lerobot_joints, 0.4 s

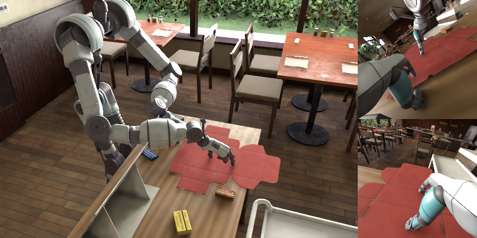R joints 46 36 -41 81 40 -49 43, 802 -225 21, 4 35 -94, 99 -13 0, 70, tips 24 -4 153, 21 119 154, 9 55 80. L joints 50 16 -82 103 -10 -85 83, 565 -142 6, 25 0 -97, -97 -1 -25, 26, tips 24 -26 133, 25 -91 135, 9 -54 93. Torso joints 550. Base. Camera 1056 -1508 1111, -30 78 -54, 94 35 -1
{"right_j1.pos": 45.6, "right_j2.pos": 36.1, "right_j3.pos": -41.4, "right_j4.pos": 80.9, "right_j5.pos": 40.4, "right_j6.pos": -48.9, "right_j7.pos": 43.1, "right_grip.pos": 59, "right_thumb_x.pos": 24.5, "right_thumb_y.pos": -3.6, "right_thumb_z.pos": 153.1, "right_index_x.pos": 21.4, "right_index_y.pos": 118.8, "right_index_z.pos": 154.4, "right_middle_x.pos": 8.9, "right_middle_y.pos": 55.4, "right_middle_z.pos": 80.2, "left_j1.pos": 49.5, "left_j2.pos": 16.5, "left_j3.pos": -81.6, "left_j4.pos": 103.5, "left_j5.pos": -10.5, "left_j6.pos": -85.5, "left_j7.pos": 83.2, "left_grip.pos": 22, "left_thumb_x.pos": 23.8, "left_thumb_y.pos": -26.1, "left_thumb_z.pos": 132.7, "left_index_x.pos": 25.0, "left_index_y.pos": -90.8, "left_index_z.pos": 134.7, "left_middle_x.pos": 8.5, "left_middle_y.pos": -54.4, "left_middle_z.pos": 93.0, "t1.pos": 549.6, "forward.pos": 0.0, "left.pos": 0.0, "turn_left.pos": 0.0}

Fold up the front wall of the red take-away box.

{"right_j1.pos": 44.2, "right_j2.pos": 35.5, "right_j3.pos": -41.5, "right_j4.pos": 80.5, "right_j5.pos": 37.3, "right_j6.pos": -46.3, "right_j7.pos": 44.2, "right_grip.pos": 56, "right_thumb_x.pos": 21.5, "right_thumb_y.pos": -1.6, "right_thumb_z.pos": 154.0, "right_index_x.pos": 21.4, "right_index_y.pos": 116.9, "right_index_z.pos": 155.6, "right_middle_x.pos": 8.9, "right_middle_y.pos": 54.6, "right_middle_z.pos": 87.7, "left_j1.pos": 50.5, "left_j2.pos": 15.9, "left_j3.pos": -80.3, "left_j4.pos": 100.6, "left_j5.pos": -9.3, "left_j6.pos": -83.1, "left_j7.pos": 82.2, "left_grip.pos": 22, "left_thumb_x.pos": 24.8, "left_thumb_y.pos": -25.1, "left_thumb_z.pos": 133.7, "left_index_x.pos": 24.5, "left_index_y.pos": -90.7, "left_index_z.pos": 134.6, "left_middle_x.pos": 8.0, "left_middle_y.pos": -54.3, "left_middle_z.pos": 93.0, "t1.pos": 548.4, "forward.pos": 0.0, "left.pos": 0.1, "turn_left.pos": 0.0}
